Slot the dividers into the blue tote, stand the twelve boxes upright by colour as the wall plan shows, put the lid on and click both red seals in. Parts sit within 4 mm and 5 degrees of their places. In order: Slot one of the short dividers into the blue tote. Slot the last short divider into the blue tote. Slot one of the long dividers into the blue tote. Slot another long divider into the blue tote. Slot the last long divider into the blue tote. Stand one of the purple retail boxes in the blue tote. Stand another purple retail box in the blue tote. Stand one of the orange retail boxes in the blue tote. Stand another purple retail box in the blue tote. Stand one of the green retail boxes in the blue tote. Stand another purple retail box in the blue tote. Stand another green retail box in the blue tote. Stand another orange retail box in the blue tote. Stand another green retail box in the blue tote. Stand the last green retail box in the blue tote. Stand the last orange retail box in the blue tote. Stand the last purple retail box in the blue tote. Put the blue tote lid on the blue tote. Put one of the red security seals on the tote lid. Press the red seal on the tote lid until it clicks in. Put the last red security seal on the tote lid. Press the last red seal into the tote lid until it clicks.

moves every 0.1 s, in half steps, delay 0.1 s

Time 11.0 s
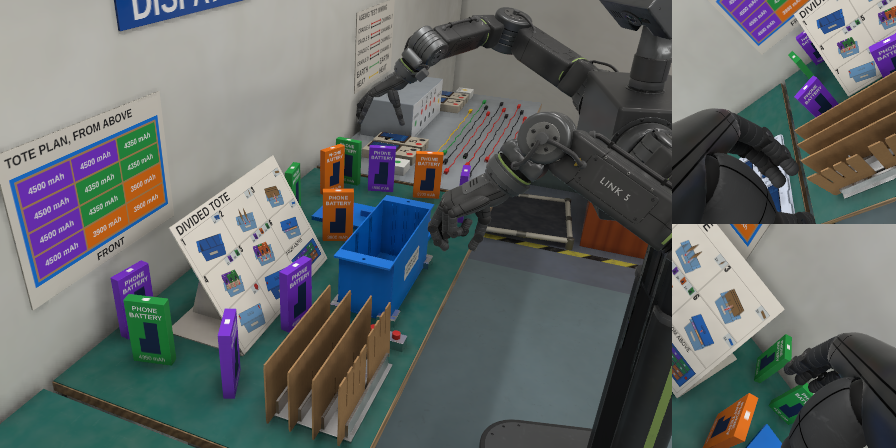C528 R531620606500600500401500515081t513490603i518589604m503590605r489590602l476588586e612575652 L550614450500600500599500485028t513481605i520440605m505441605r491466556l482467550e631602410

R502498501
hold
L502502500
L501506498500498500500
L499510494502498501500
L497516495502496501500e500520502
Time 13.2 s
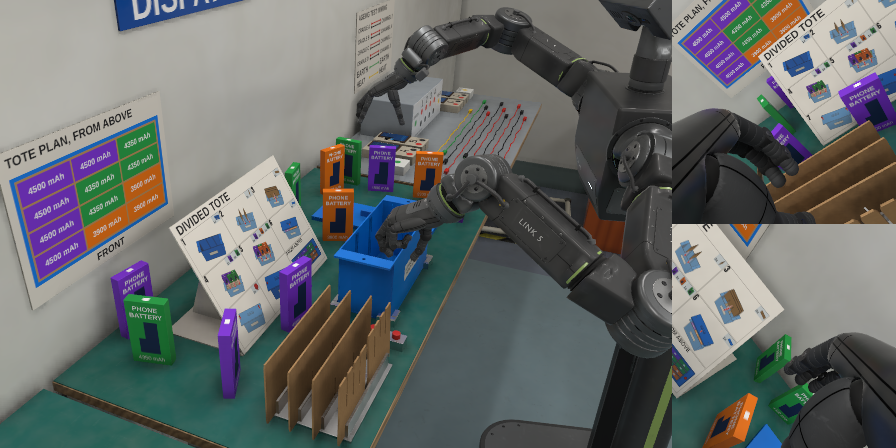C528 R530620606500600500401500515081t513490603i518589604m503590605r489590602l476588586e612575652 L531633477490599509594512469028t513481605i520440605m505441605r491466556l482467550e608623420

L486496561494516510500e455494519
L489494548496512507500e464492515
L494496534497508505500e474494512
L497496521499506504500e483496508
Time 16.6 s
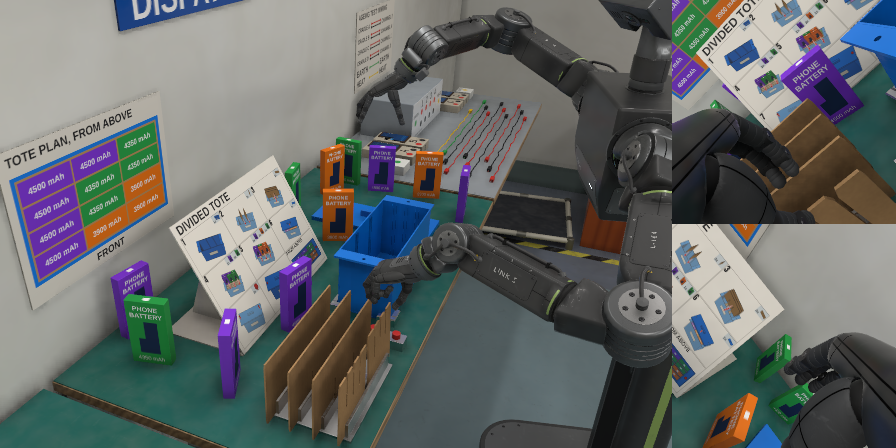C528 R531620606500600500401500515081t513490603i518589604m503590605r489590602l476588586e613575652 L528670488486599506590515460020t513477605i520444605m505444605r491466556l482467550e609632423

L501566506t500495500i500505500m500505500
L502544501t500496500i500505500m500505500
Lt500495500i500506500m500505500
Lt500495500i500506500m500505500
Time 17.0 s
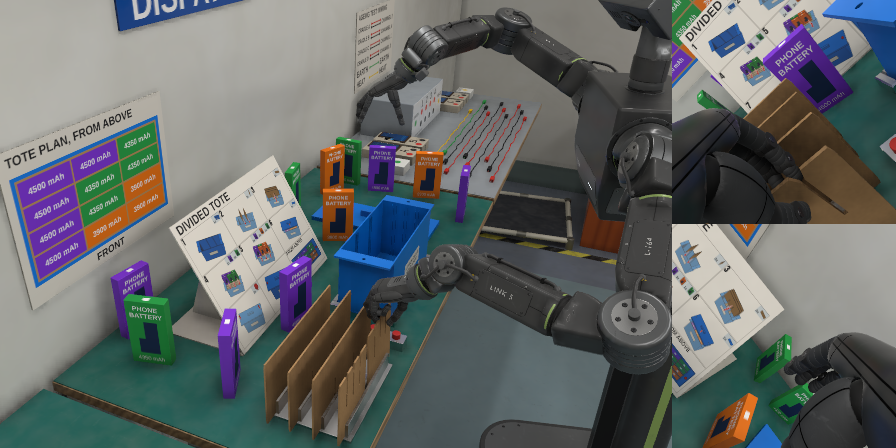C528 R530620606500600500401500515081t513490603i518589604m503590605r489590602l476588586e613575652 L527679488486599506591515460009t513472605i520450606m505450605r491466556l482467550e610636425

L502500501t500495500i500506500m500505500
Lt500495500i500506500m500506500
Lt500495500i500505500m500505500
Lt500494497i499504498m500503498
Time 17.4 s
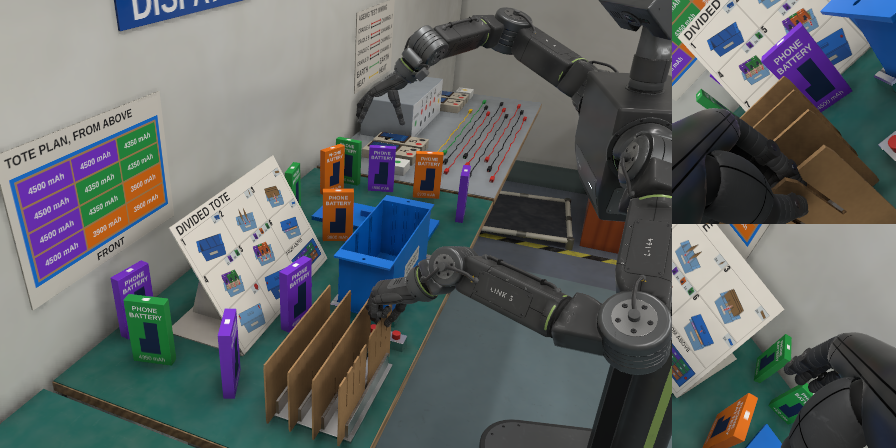C528 R531620606500600500401500515081t513490603i518589604m503590605r489590602l476588586e613575652 L527679488486599506590516460000t513468605i520455606m505455606r491466556l482467550e610636425

Lt502481492i497509496m499507495r500500498l500500499
Lt504470484i496513493m499512492l500500498
Lt505467481i497513492m499512492r500500497
Lt505467482i498515492m500513493l501500498
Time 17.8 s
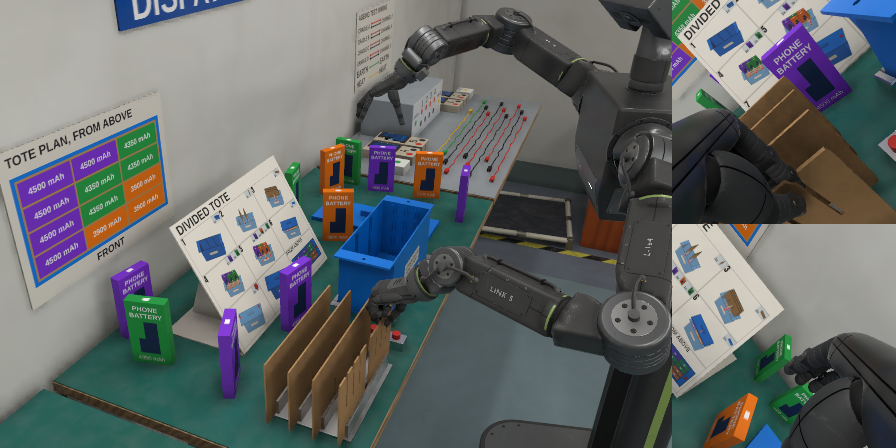C528 R531620606500600500401500515081t513490603i518589604m503590605r489590602l476588586e613575652 L527679488486599506591515460000t511466604i516456605m503456605r491466554l482467548e610636425

Lt506469483i500517492m500514492r500500498l501500498
Lr500500498
Lm499515491r500500498l500500498
Lt504470483l501501499
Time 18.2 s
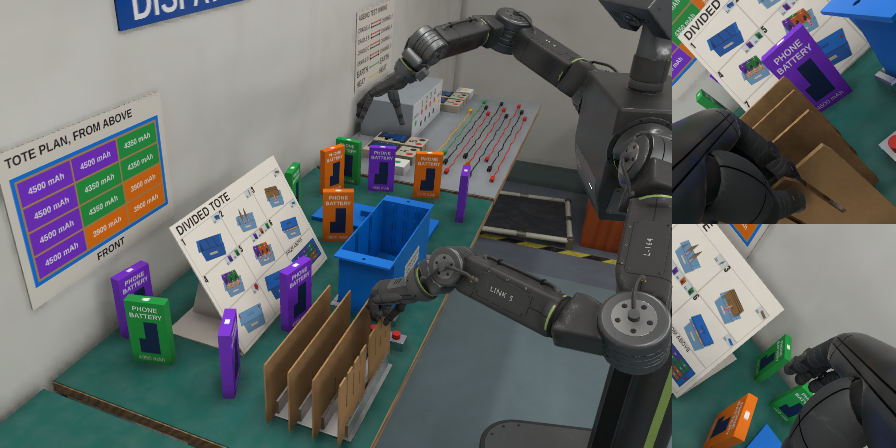C528 R531620606500600500401500515081t513490603i518589604m503590605r489590602l476588586e613575652 L527679488486599506590516460000t513465604i519456606m506456605r492467551l482467546e610636425

hold
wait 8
L502488500
L502474500
L502454500
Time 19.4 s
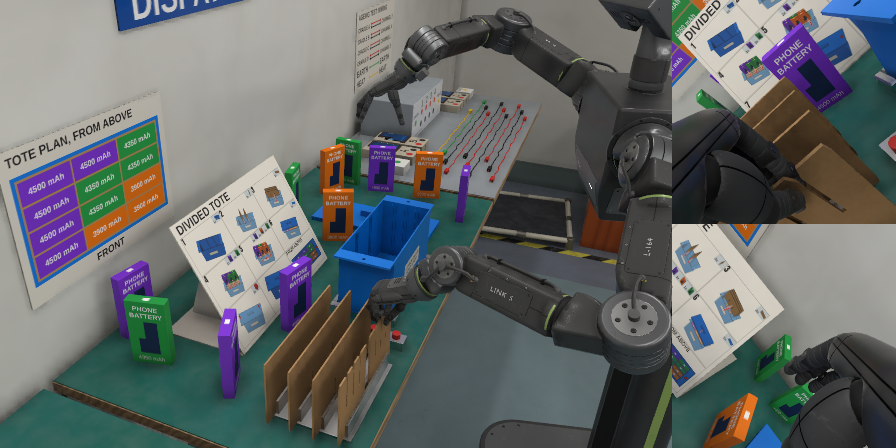C528 R531620606500600500401500515081t513490603i518589604m503590605r489590602l476588586e613575652 L527677488486599506590516460000t513465604i519456606m505456605r492467551l483468545e610635425

L502438501
L502418500500502500500
L502402500500506500500
L502384500500518498500
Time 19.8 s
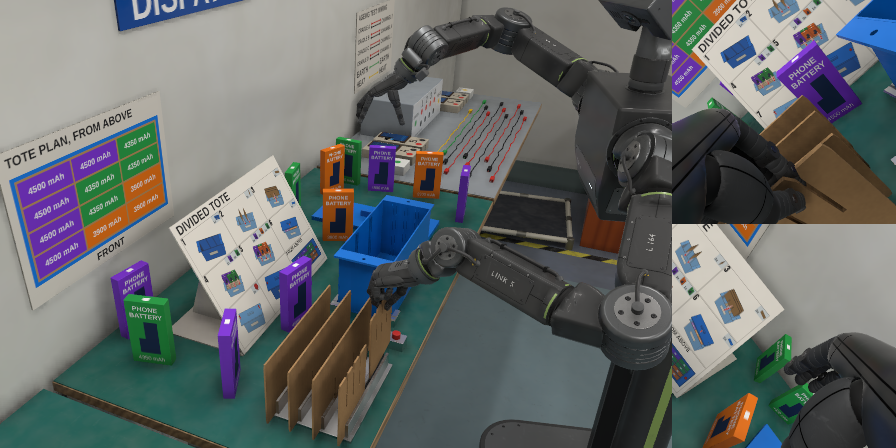C528 R531620606500600500401500515081t513490603i518589604m503590605r489590602l476588586e613575652 L527666488486599506590516459000t513465604i519456606m505456605r492467551l483468545e608631423

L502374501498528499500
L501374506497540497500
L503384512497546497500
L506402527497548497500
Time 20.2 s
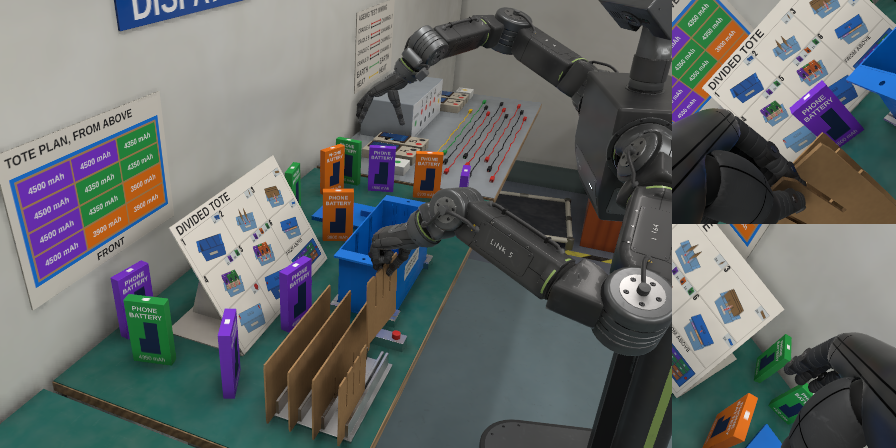C528 R531620606500600500401500515081t513490603i518589604m503590605r489590602l476588586e613575652 L528646489488599507581513443000t513465604i519456606m505456605r492467551l483468545e604623422

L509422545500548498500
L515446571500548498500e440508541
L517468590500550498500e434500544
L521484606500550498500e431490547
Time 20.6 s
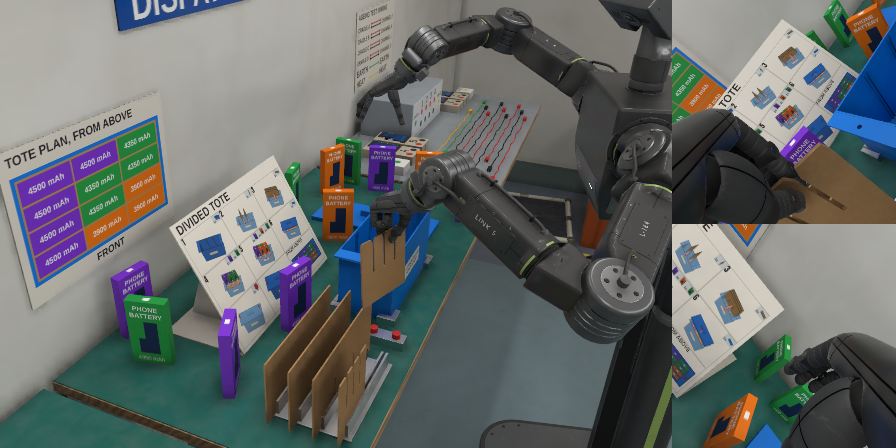C528 R531620606500600500401500515081t513490603i518589604m503590605r489590602l476588586e613575652 L529636498492599509563512423000t513465604i519456606m505456605r492467551l483468545e595623427

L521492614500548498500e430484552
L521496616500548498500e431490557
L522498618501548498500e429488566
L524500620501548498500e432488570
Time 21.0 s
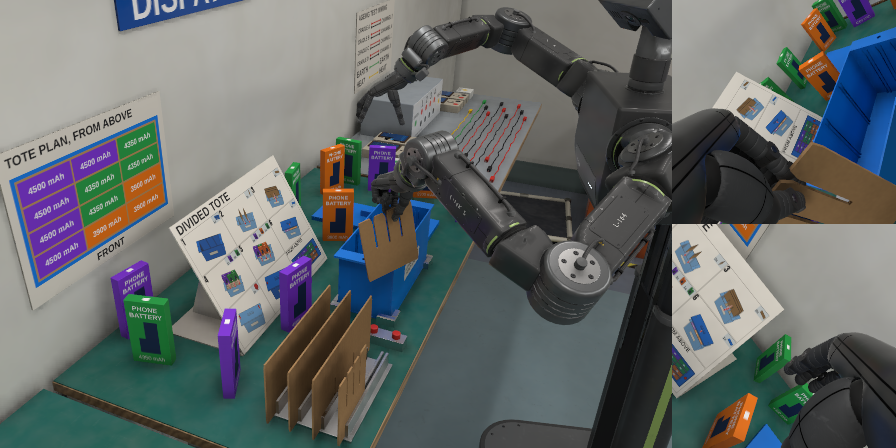C528 R531620606500600500401500515081t513490603i518589604m503590605r489590602l476588586e613575652 L532635517496599509540510409000t513465604i519456606m505456605r492467551l483468545e584620436

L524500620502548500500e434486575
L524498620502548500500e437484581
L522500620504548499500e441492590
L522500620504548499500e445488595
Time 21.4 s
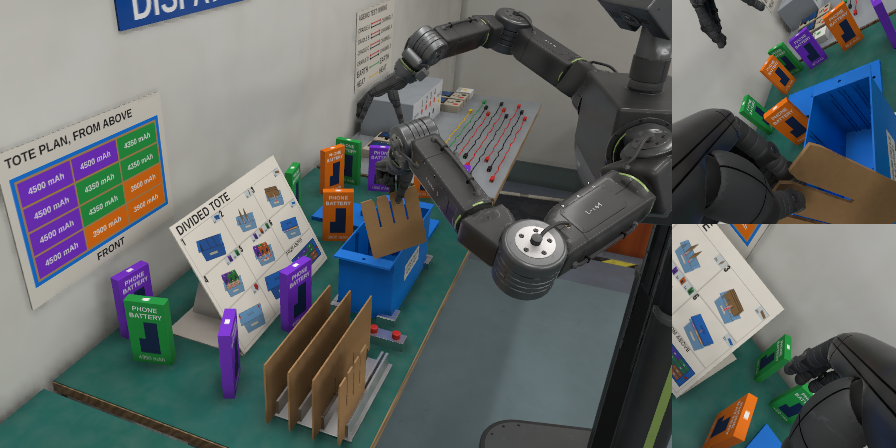C528 R531620606500600500401500515081t513490603i518589604m503590605r489590602l476588586e613575652 L536635537500599511513511401000t513465604i519456606m505456605r492467551l483468545e573618449

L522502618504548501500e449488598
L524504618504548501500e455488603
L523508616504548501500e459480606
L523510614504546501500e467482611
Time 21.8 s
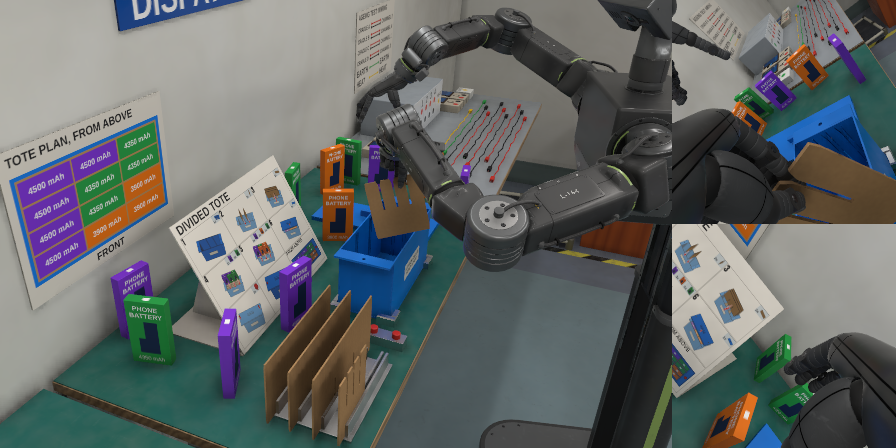C528 R531620607500600500401500515081t513490603i518589604m503590605r489590602l476588586e613575652 L539636556503599512486513402000t513465604i519456606m505456605r492467551l483468545e565616465

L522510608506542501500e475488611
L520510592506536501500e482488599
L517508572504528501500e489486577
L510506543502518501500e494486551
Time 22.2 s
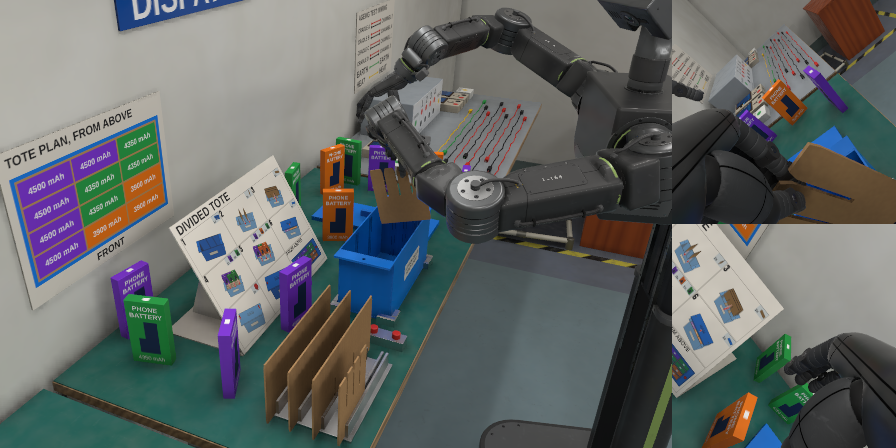C528 R531620607500600500401500515081t513490603i518589604m503590605r489590602l476588586e613575652 L542638573507599514464515408000t513465604i519456606m505456605r492467551l483468545e561613481

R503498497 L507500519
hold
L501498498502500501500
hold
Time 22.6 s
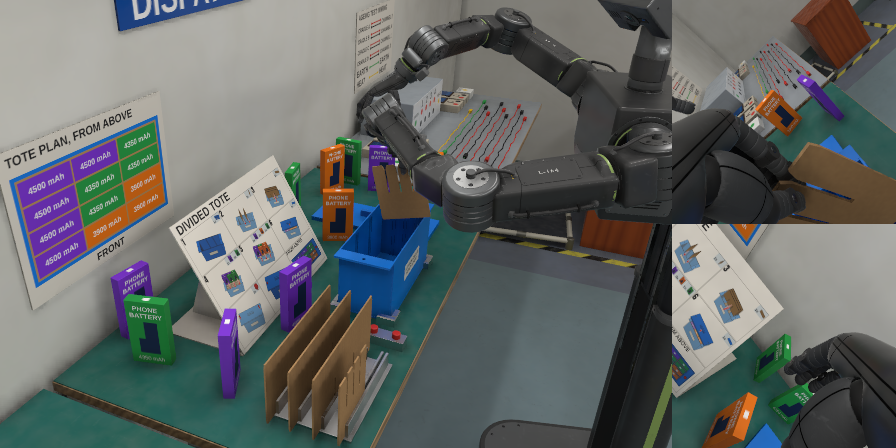C528 R531620607500600500401500515081t513490603i518589604m503590605r489590602l476588586e613575652 L543638575506599514461515409000t513465604i519456606m505456605r492467551l483468545e561612484

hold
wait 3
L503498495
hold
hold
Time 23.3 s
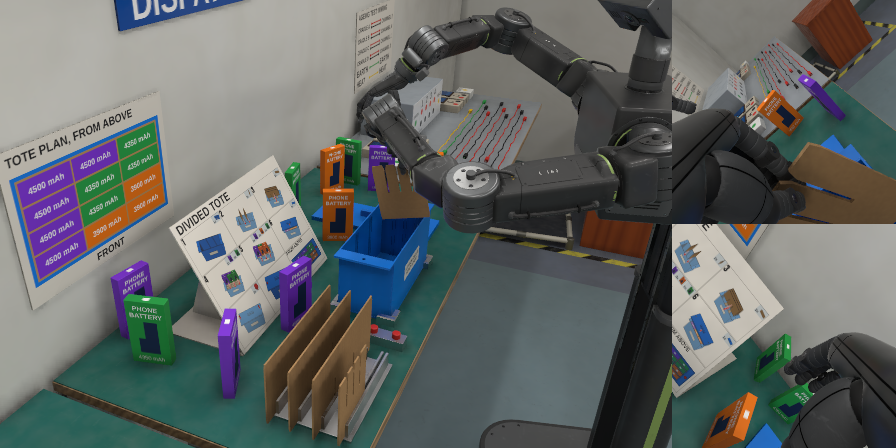C528 R531620607500600500401500515081t513490603i518589604m503590605r489590602l476588586e613575652 L543638575506599514461516409000t513465604i519456606m505456605r492467551l483468545e561612484

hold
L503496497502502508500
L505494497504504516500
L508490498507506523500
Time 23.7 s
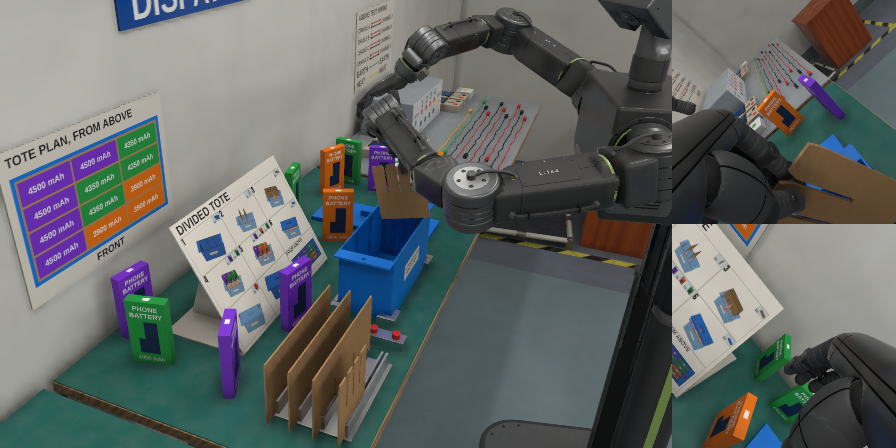C528 R531620607500600500401500515081t513490603i518589604m503590605r489590602l476588586e613575652 L543638575503599515460515410000t513465604i519456606m505456605r492467551l483468545e561612483

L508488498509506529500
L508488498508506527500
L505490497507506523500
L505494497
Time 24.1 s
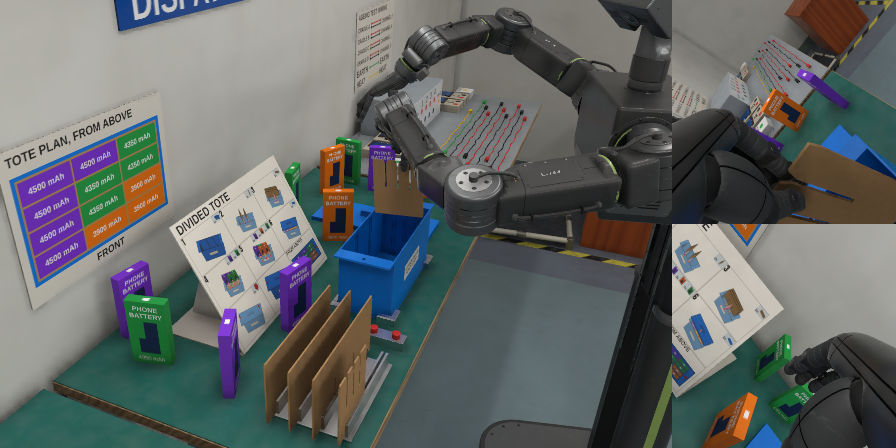C528 R531620607500600500401500515081t513490603i518589604m503590605r489590602l476588586e613575652 L543636575489597520455513412000t513465604i519456606m505456605r492467551l483468545e561612480

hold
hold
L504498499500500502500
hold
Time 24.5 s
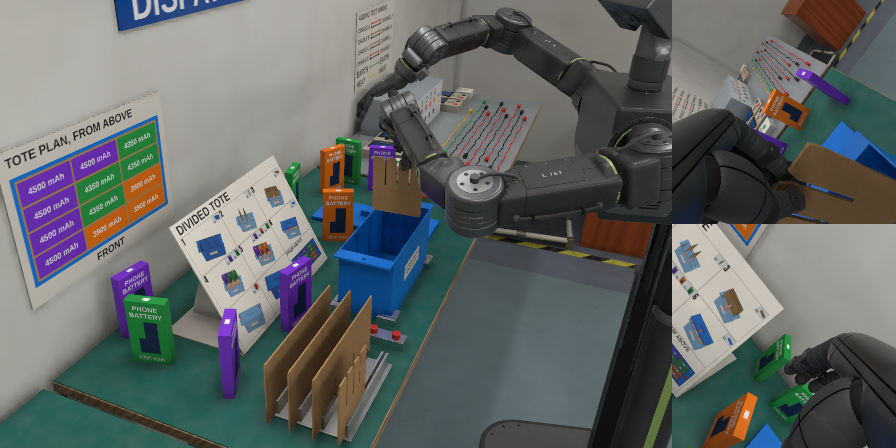C528 R531620607500600500401500515081t513490603i518589604m503590605r489590602l476588586e613575652 L543636575487597521453512412000t513465604i519456606m505456605r492467551l483468545e561612479

hold
L501498498
L501506496502498501500
L501516494507498503500
L501526494509498502500
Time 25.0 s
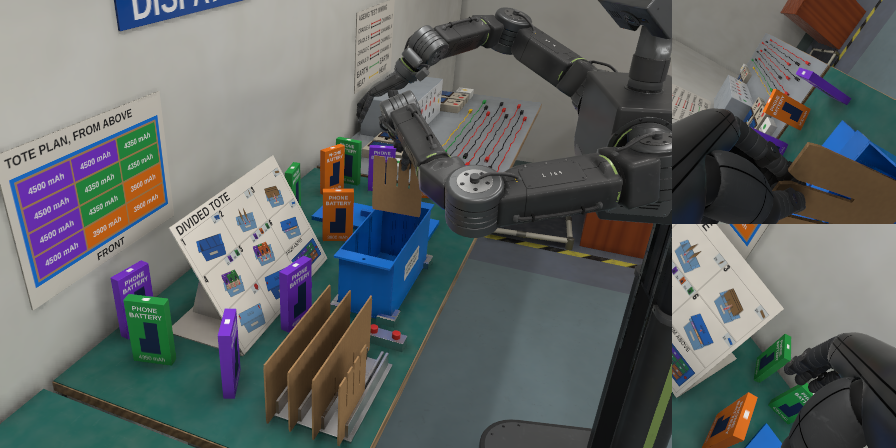C528 R531620607500600500401500515081t513490603i518589604m503590605r489590602l476588586e613575652 L543636575486597521454512412000t513465604i519456606m505456605r492467551l483468545e562612478

L501530494507498503500
L501530496
L501532498
L501526498
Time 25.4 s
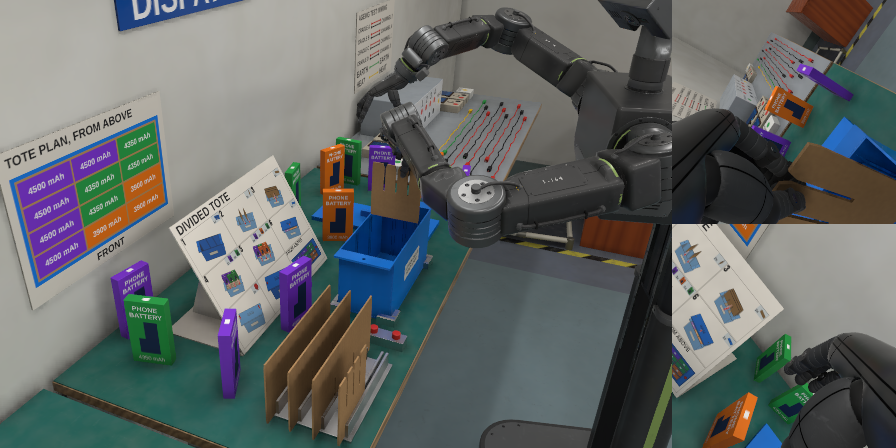C528 R531620607500600500401500515081t513490603i518589604m503590605r489590602l476588586e613575652 L543641575484596524454515412000t513465604i519456606m505456605r492467551l483468545e563616477

hold
hold
hold
hold
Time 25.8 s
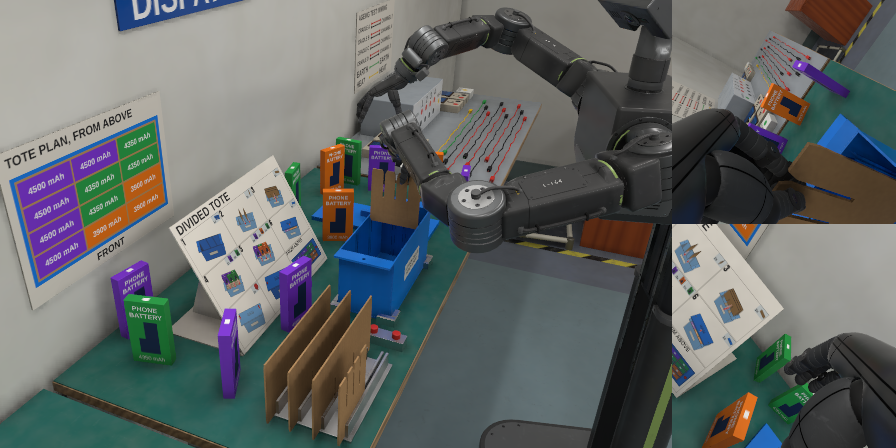C528 R531620607500600500401500515081t513490603i518589604m503590605r489590602l476588586e613575652 L543644575484596524454515412000t513465604i519456606m505456605r492467551l483468545e563617477

L502520500
L502542500e504518501
L504570499e510532498
L503588497e512540499
